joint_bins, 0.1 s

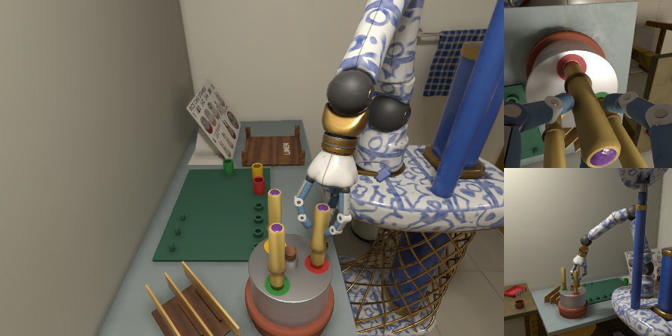R joints -47 8 10 120 -2 36 2, 295 357 288, 15 23 -96, 53 80 27, 34, tips 0 -24 146, 21 14 147, -22 14 147. Torso joints 569. Camera 396 782 692, 6 -84 -54, -100 -4 -5

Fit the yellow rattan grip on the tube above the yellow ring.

128 127 128 127 128 130 128 76 128 124 128 132 129 128 125 130 128 128
